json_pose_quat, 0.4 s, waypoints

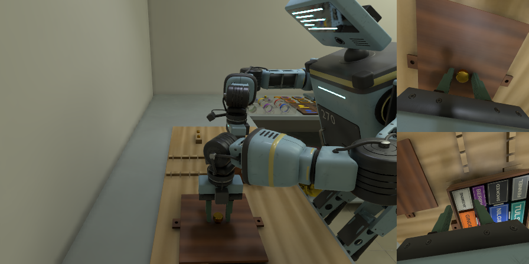R 499 66 114, 0 1 -100, -1 -100 -1, 51. L 577 294 40, -1 0 -100, -100 1 1, 42. Base. Camera 663 809 511, -5 -92 -39, -100 5 2
{"right": {"position": [0.499, 0.066, 0.114], "rotation": [0.004, -1.000, 0.004, -0.001], "gripper": 0.051}, "left": {"position": [0.577, 0.294, 0.040], "rotation": [0.004, 0.705, -0.709, -0.001], "gripper": 0.042}, "base": [0.000, 0.000, 0.000]}

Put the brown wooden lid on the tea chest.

{"right": {"position": [0.499, 0.066, 0.121], "rotation": [0.004, -1.000, 0.005, 0.000]}, "left": {"position": [0.577, 0.294, 0.035], "rotation": [0.003, 0.705, -0.709, -0.001], "gripper": 0.037}}
